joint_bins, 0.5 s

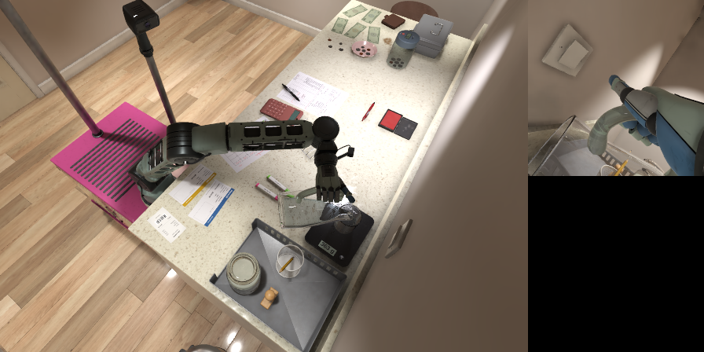R joints -1 33 42 64 82 -92 -81, 1010 50 243, 44 -46 -77, 35 -70 62, 0, tips 55 80 66, 18 34 56, 4 34 48, -11 35 47, -24 38 54. Camera 1045 -367 1001, -29 44 -85, 83 56 1

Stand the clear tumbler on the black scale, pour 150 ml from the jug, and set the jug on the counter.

127 129 128 126 128 127 126 0 128 128 128 128 128 128 128 128 128 128 128 128 128 128 128
